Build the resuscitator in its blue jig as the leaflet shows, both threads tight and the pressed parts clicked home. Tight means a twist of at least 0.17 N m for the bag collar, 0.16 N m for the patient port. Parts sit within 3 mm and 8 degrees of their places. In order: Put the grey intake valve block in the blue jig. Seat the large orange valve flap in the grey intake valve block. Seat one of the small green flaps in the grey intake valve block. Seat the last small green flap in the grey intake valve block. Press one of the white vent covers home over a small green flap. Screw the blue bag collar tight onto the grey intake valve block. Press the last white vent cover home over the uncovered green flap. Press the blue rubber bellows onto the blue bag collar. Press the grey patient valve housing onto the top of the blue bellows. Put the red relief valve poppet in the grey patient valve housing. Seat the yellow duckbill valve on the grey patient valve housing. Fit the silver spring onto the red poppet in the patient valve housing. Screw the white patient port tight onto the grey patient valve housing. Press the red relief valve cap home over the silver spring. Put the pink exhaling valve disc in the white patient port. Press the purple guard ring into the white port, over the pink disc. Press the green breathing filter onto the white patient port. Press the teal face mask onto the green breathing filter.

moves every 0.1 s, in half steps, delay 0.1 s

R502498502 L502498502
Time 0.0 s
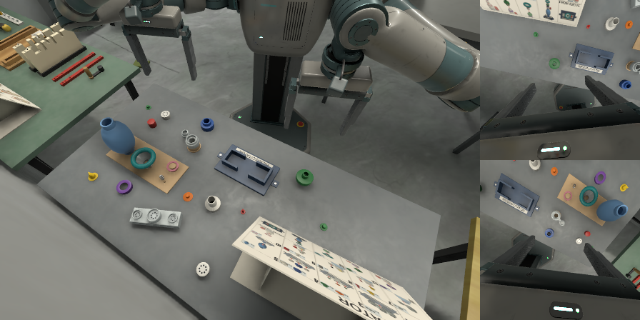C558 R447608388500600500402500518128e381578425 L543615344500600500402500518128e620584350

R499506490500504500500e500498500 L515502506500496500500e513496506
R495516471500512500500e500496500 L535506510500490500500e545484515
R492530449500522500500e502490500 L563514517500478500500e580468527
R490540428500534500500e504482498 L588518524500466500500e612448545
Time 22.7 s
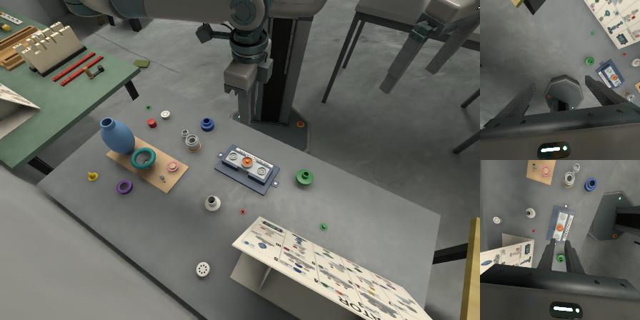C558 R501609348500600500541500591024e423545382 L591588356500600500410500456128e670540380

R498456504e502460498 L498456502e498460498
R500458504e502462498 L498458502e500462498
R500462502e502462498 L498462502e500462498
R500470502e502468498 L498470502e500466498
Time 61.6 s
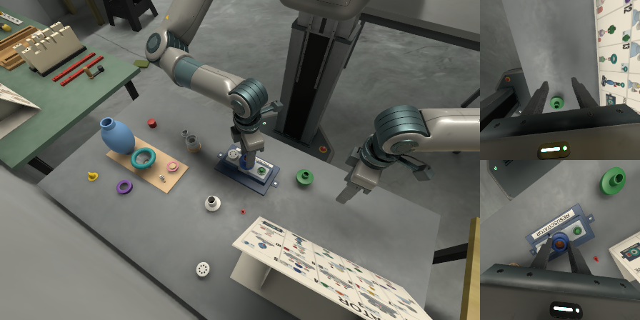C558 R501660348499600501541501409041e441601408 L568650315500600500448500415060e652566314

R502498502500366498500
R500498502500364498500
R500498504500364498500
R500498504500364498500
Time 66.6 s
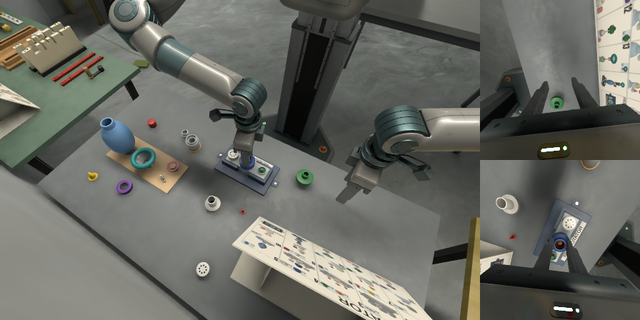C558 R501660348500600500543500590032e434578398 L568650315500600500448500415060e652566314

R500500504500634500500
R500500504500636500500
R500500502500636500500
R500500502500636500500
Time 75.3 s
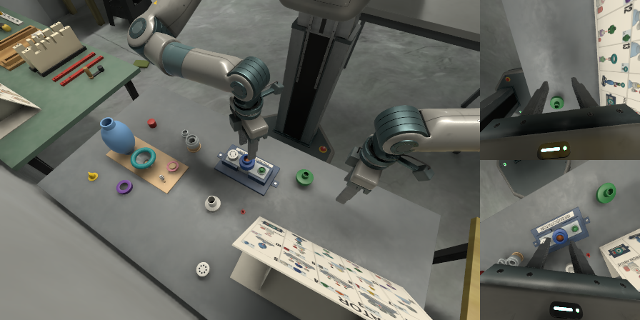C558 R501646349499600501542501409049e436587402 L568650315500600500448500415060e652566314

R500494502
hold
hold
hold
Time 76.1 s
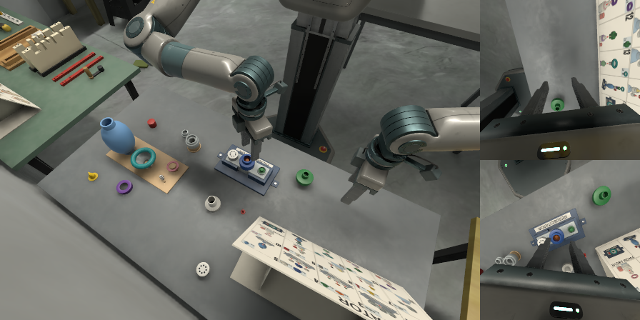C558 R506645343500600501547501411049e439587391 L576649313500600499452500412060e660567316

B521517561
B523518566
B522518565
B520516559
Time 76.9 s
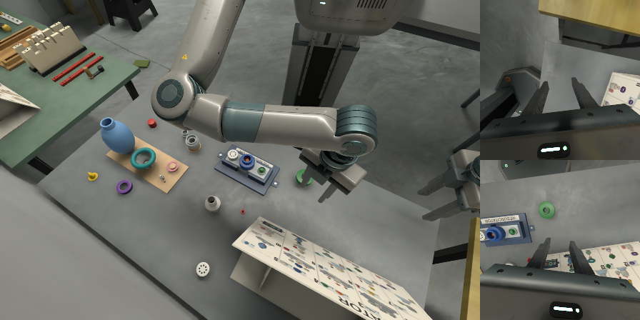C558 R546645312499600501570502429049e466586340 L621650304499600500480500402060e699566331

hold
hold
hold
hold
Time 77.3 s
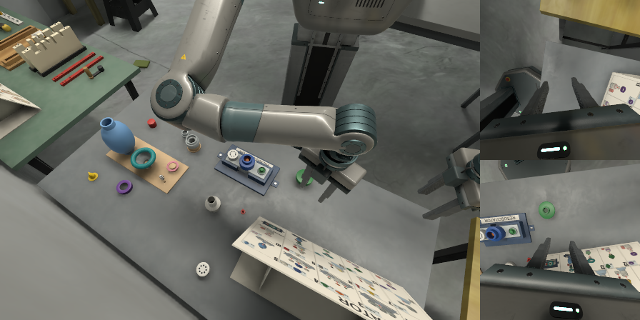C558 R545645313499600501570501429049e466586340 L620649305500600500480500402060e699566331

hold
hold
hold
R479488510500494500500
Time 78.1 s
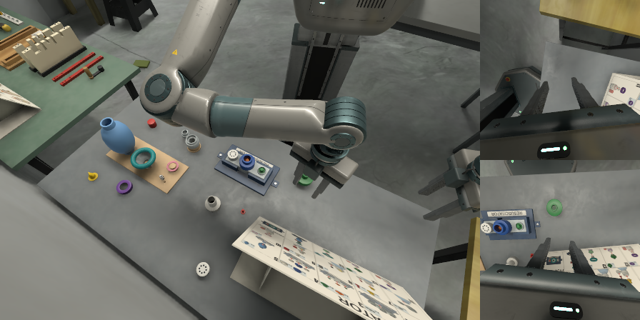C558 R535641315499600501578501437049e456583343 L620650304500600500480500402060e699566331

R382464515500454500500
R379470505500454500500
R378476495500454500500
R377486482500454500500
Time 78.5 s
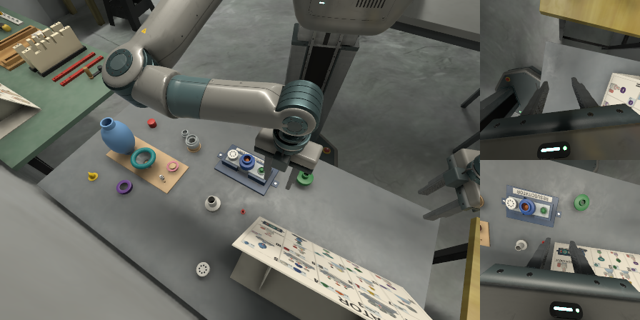C558 R515635317499600500592501460049e439575352 L620650304500600500480500402060e699566331

R379496470500454500500
R384508457500454500500
R389518447500452500500
R398530436500452500500
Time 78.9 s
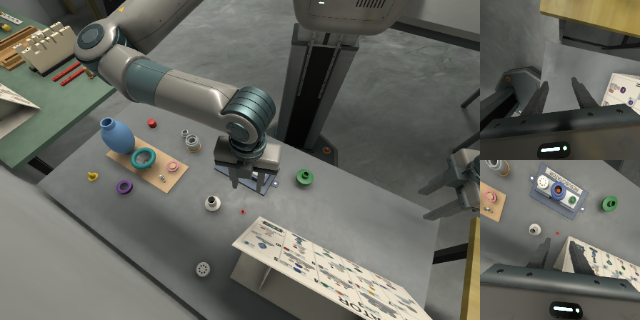C558 R496636310500600500599500487049e428570361 L620650304500600500480500402060e699566331

R407538427500454500500
R418548421498454500500
R427554415498454500500
R437560413498452500500e525506475
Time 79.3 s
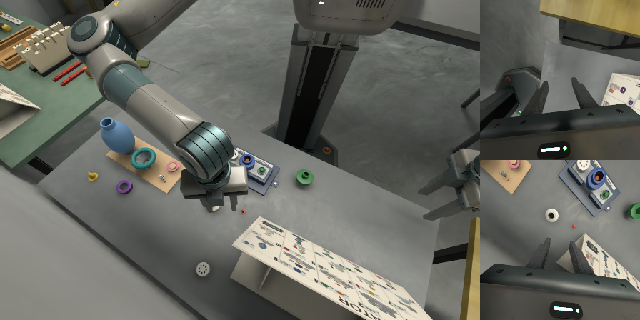C558 R482643299500600501599500511049e426569363 L620650304500600500480500402060e699566331

R446564409498452502500e538512462
R456568407496452502500e547514455
R464572407496454502500
R472572410498456500500
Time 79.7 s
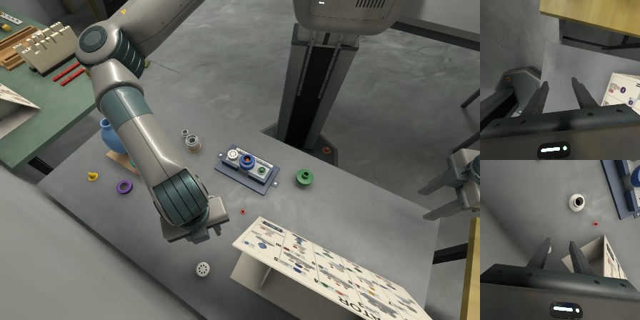C558 R473654284500600501593499538049e431571358 L620650304500600500480500402060e699566331

R479570417498458500500
R487560434498470502500
R493548453496482502500
R499530476
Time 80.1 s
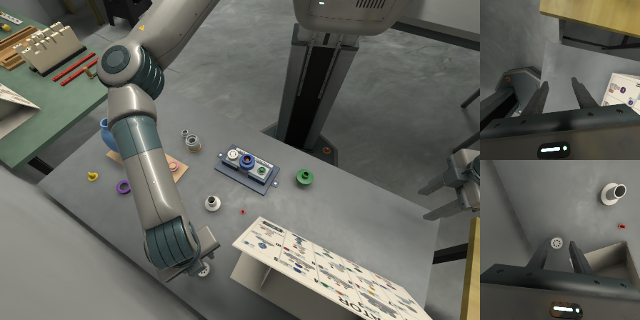C558 R469666270501600501582499557049e442574349 L620650304500600500480500402060e699566331

hold
hold
hold
hold
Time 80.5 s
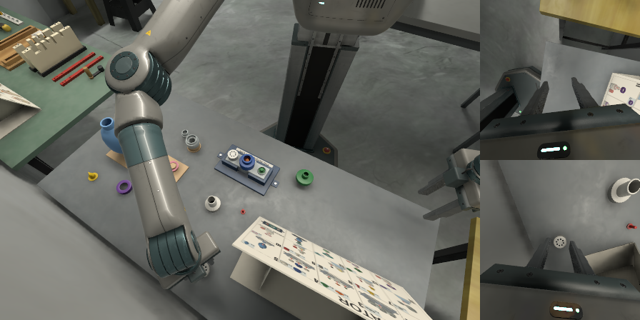C558 R469668268500600500581500558049e446576347 L620650304500600500480500402060e699566331

hold
hold
hold
R502498500 L500498502
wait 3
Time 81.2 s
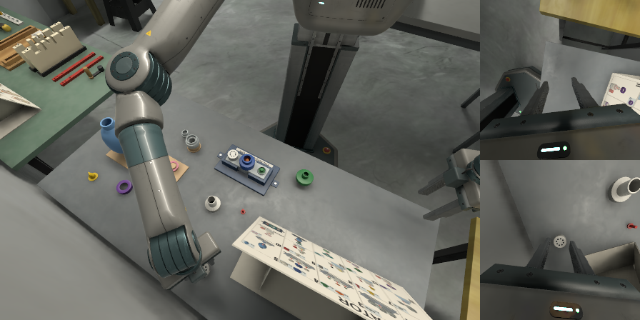C558 R469669268500600500581500558049e446576347 L620650304500600500480500402060e699566332

hold
R500514502
R500528502
R500536502
R500530502
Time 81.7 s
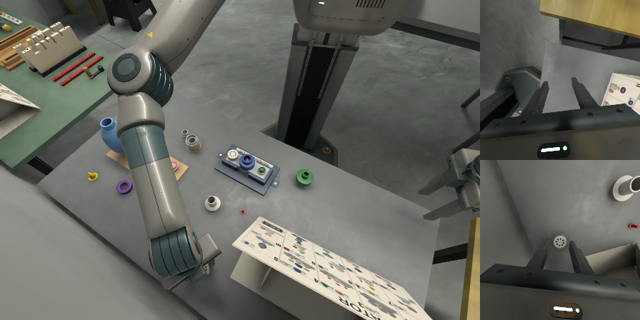C558 R469671268500600500581500558049e447577347 L620650304500600500480500402060e699566332

R502520502
R502512502500498500500
R500506502
hold
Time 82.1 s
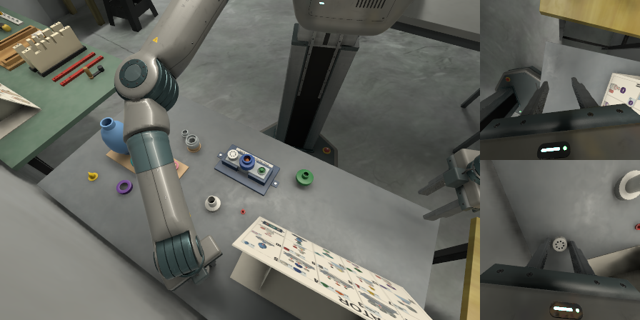C558 R469675268500600500581500559049e449580346 L620650304500600500480500402060e699566332

hold
R500498504500500500460
R500498504500500500460
R500498504500500500463
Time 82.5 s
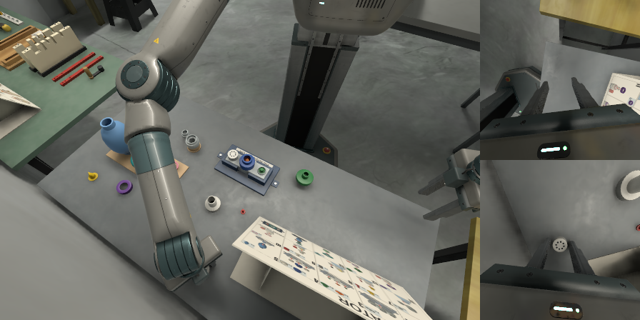C558 R469676268500600500581500559035e450580346 L620650304500600500480500402060e699566332

R500498502
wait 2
R500474502
R501448506
R506412517
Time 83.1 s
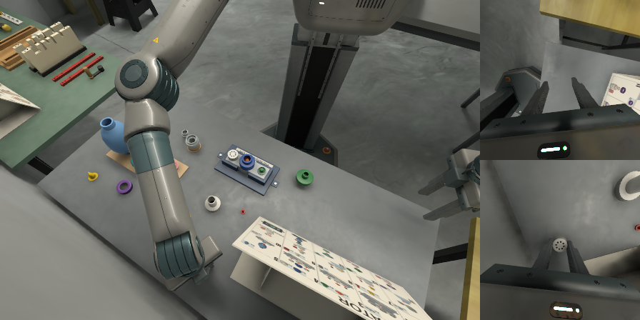C558 R469674268500600500581500559035e449580346 L620650304500600500480500402060e699566332

R517394532
R530388556
R542400577
R554422597
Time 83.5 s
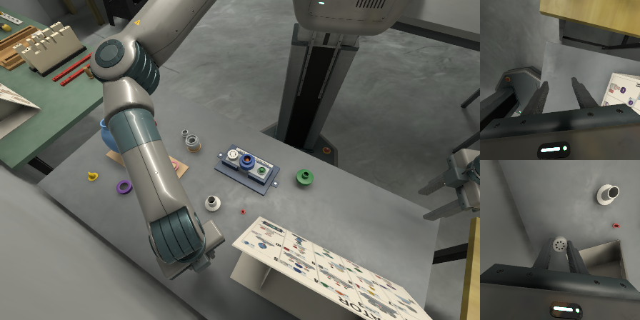C558 R473655275500600499581501559035e438570352 L620650304500600500480500402060e699566332

R560444611
R565466620
R569480622
R571494625
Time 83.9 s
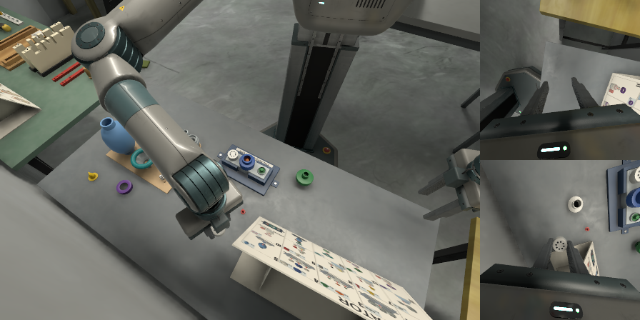C558 R484648294500600499581501559035e430569359 L620650304500600500480500402060e699566332

R571502625
R570512627
R569516624
R571522625
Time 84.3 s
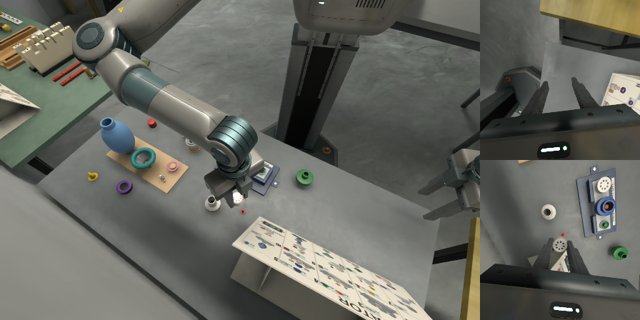C558 R495649311500600499581501559035e428571363 L620650304500600500480500402060e699566332

R569526620
R566530616e517542506
R559534607e520542504
R547534586
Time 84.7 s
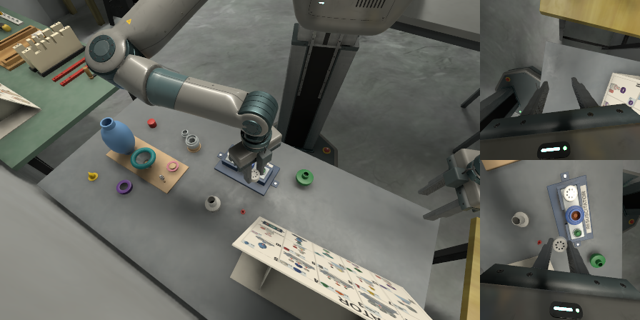C558 R508654333500600499581500559035e430580365 L620650304500600500480500402060e699566331

R533534564
R520536536
R510538517
R503528506
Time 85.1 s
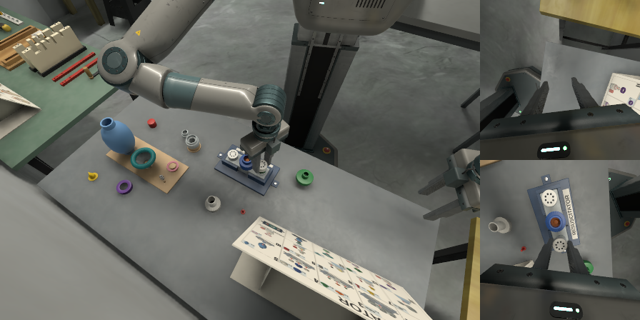C558 R512660341500600500581500559035e431584366 L620650304500600500480500402060e699567331

R500514502
hold
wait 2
R500500502
R500504502
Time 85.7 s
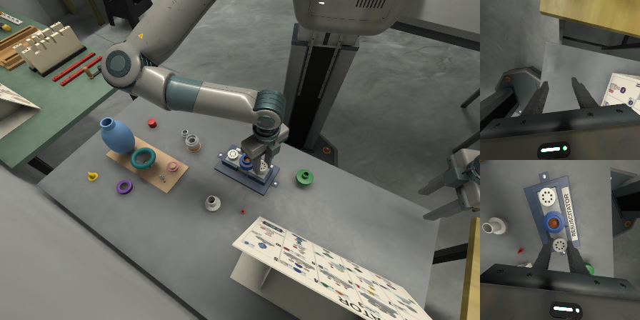C558 R513662341500600500581500559035e432587367 L620650304500600500480500402060e699567331

R500508502
R500512500
R500512500
R500512502
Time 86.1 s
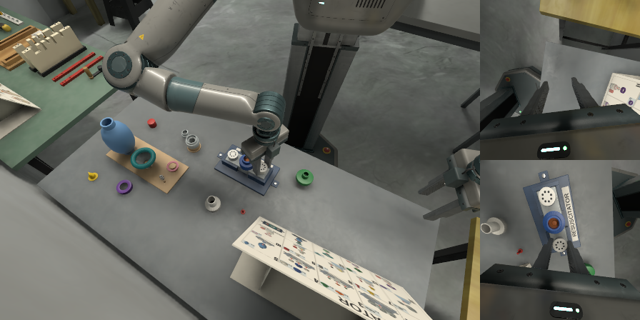C558 R513664341500600500581500559035e432587367 L620650304500600500480500402060e699567331

R500512502
R500514502
R500514502
R500514502
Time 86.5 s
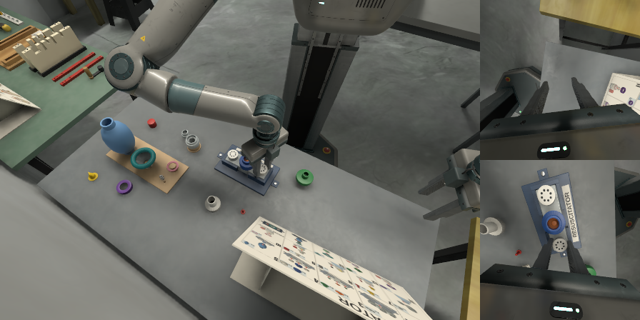C558 R513666341500600500581500559035e433588368 L620650304500600500480500402060e699567331

R498514502
hold
R500500502
hold
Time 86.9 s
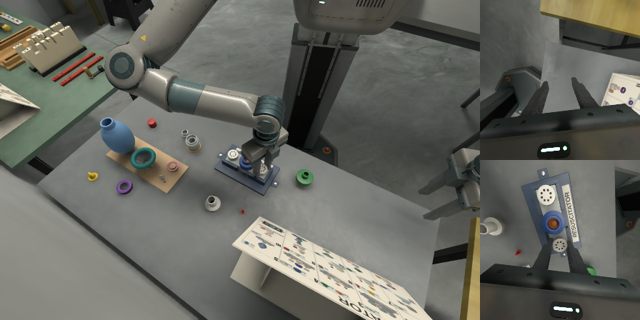C558 R513666341500600500581500559035e433588368 L620650304500600500480500402060e699567331

hold
hold
hold
hold
R500500502500500500515
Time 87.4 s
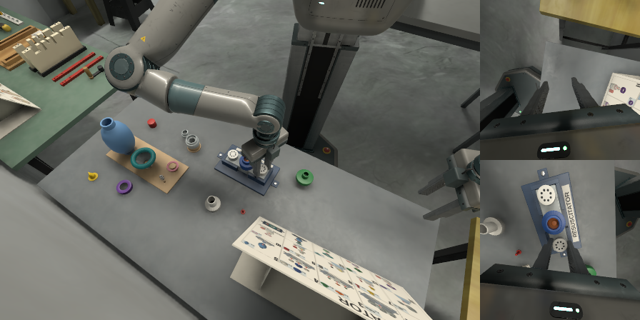C558 R513666341500600500581500559035e433589368 L620650304500600500480500402060e699567331

R500500502500500500510
hold
hold
R498488502
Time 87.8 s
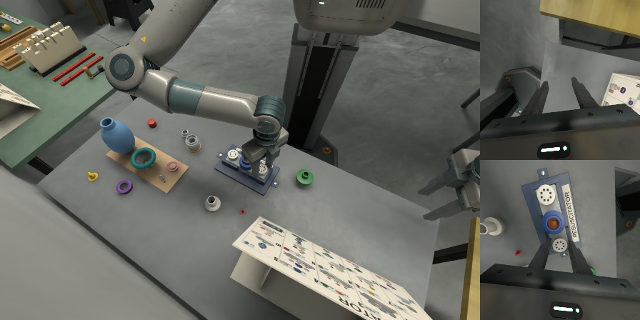C558 R513666341500600500581500559045e433589368 L620650304500600500480500402060e699567331

R498468502
R489450495500496500500
R472438481500486500500
R450438464500478500508
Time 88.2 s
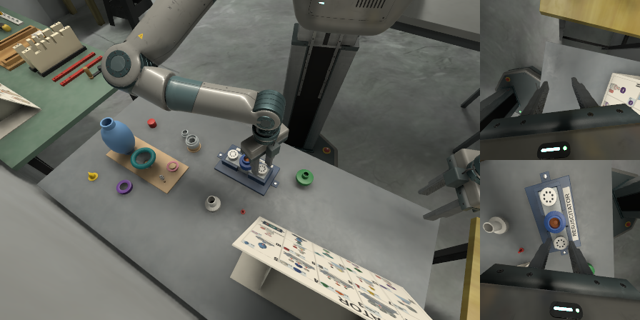C558 R511660340500600500579500561045e431585367 L620650304500600500480500402060e699567331

R429440448500472500500
R425452447500472500500
R437462455500478500500
R457476469500486500500
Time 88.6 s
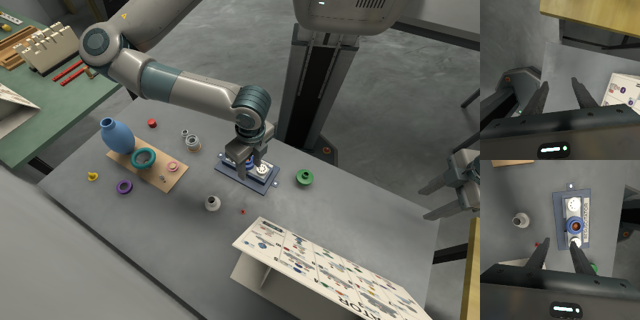C558 R500651332500600500569500573053e424574369 L620650304500600500480500402060e699567331

hold
R491494495
hold
hold
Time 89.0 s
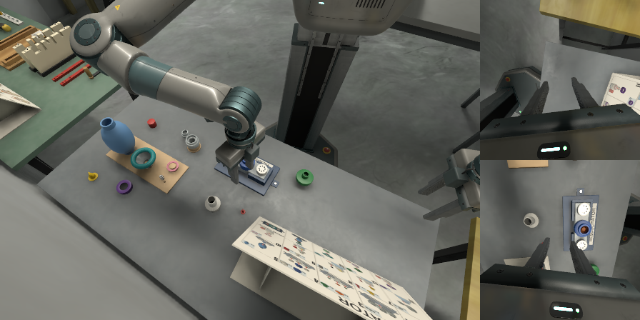C558 R497650329500600500567500575053e423573370 L620650304500600500480500402060e699567331

hold
hold
hold
R500500504
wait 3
B500499499
B499495491
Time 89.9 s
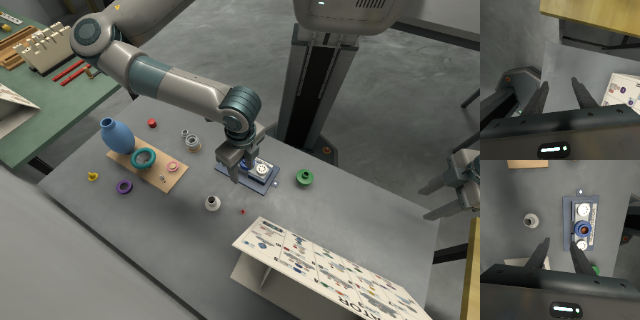C558 R496650330500600500567500574053e422573370 L620650304500600500480500402060e699567331

B497487476
B494478459
B492470445
R491500505 B491465437
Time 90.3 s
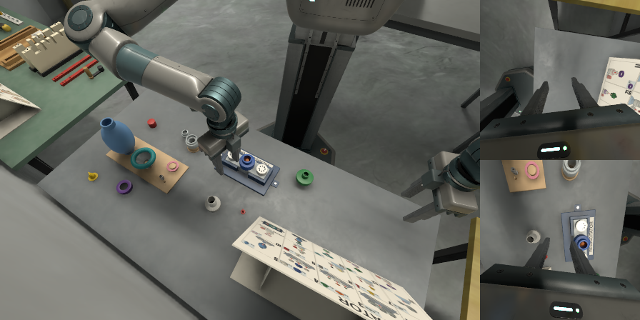C558 R478650342500600500575500566053e408572391 L598650303499600500469500405060e679567321

B491463434
B491465435
B491470442
B493476454
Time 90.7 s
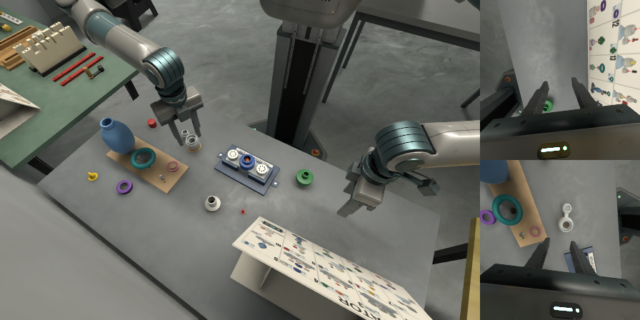C558 R451650366500600500585500553053e393573421 L562649307500600500453500412060e651566312

B496484470
B499493487
hold
hold
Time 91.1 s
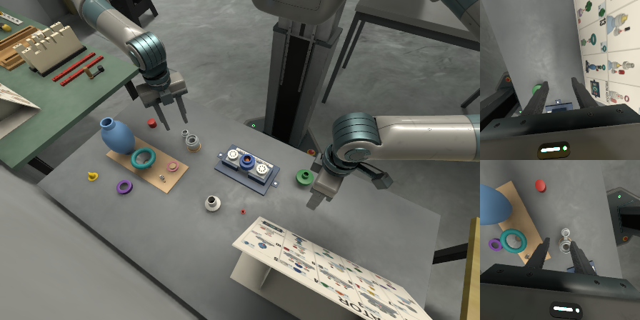C558 R441650378500600500589500547053e386573441 L548649311500600500447500415060e632567308

hold
hold
hold
hold
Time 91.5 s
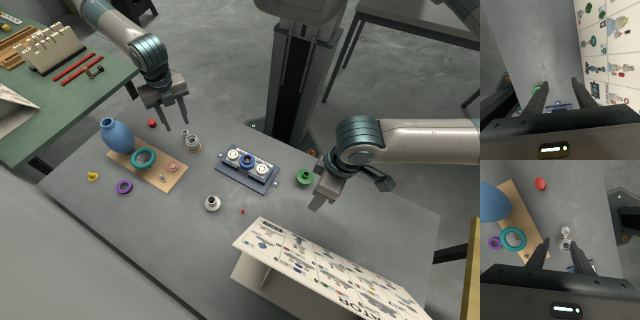C558 R442650377500600500589500547053e386573441 L548649310500600500447500415060e632567308

hold
hold
R494476501
R482454500
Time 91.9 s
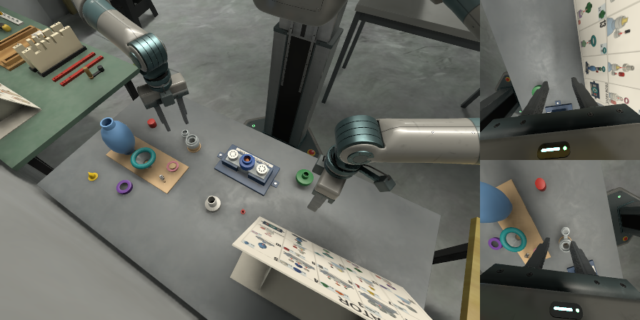C558 R442650377500600500588500547053e386573441 L549650310500600500447500415060e632567308

R454432495
R429422490
R405422485
R391430484
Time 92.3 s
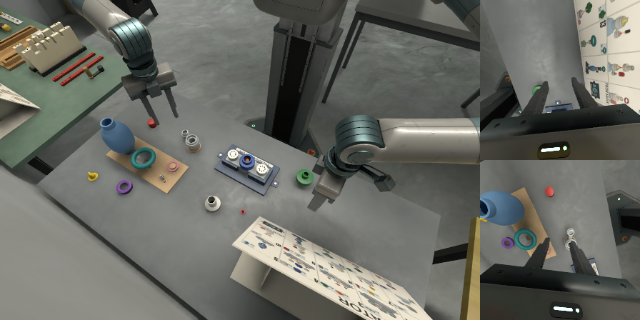C558 R431637375500600500588500547053e383564445 L549650310500600500447500415060e632567308

R381440483500498500500
R375448480
R373458480
R373468480
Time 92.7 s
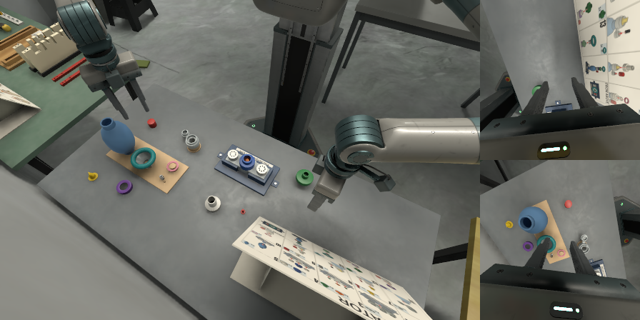C558 R410628372501600500588499547053e380557452 L549650310500600500447500415060e632567308

R385486481
R401504485e498488502
R432524493
R458532495
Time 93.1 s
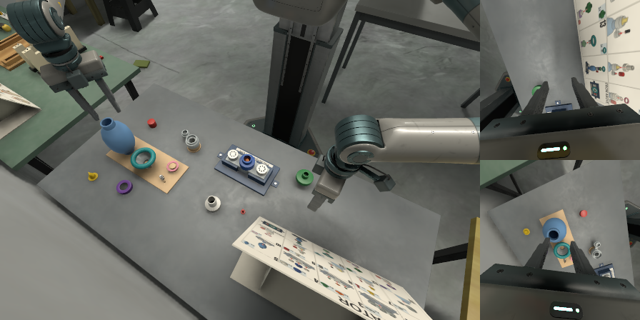C558 R393628369501600500588499547053e380555453 L548650310500600500447500415060e632567308

R482526498
hold
hold
hold
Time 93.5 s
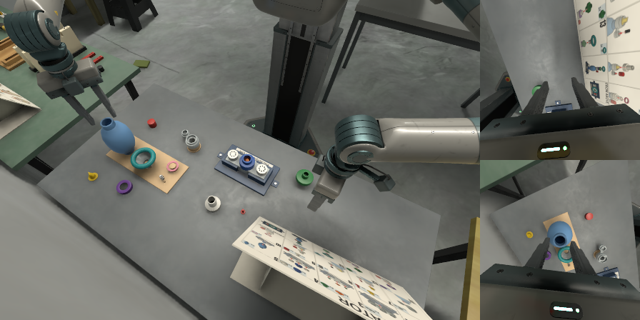C558 R390632369500600500588500547053e380556453 L548650310500600500447500415060e632567308

hold
R502514502
R502530502
R502538502
R502534502
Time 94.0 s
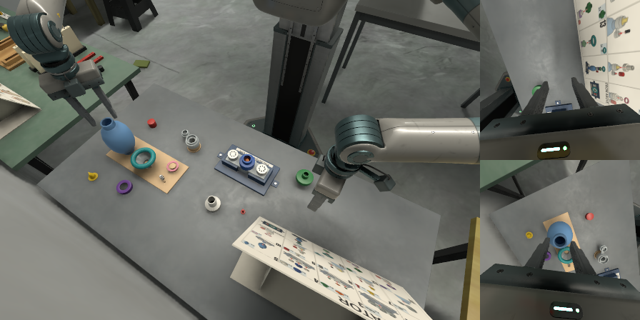C558 R390634369500600500588500547053e380557453 L548650310500600500447500415060e632567308

R502522502
R502514502
hold
hold
